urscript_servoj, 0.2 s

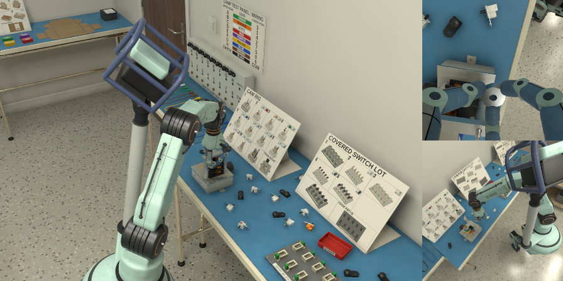R joints -63 19 93 -11 64 -117, 225 437 188, 0 -1 -100, -100 -9 0, 22, tips 0 -18 146, 16 9 146, -18 10 146. Torso joints 189. Base. Camera 88 -1042 1284, 7 83 -55, 100 -9 -1
servoj([-1.1047, 0.3258, 1.6217, -0.1876, 1.1236, -2.0465])
rq_move(216)
set_thumb([0.000, -0.018, 0.146])
set_index([0.016, 0.009, 0.146])
set_middle([-0.018, 0.010, 0.146])
set_torso([0.189])
set_base([0.000, 0.000, 0.0000])

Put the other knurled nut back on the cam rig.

servoj([-1.1675, 0.3950, 1.4673, -0.1792, 1.2206, -2.3950])
rq_move(243)
set_thumb([0.000, -0.008, 0.142])
set_index([0.003, 0.001, 0.139])
set_middle([-0.005, 0.003, 0.140])
set_base([0.000, 0.000, -0.0001])
